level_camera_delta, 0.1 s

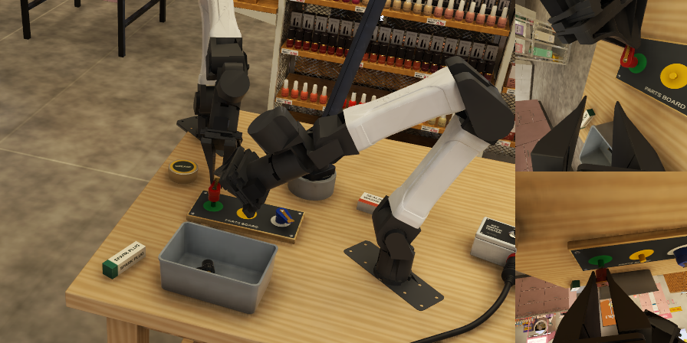R -15 779 1227, -7 74 -67, 99 0 -11, 16. L 2 707 1127, -72 63 29, 64 76 -7, 40. Camera 828, 4 52 85, 100 -9 0

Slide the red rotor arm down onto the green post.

R500505501500500500490
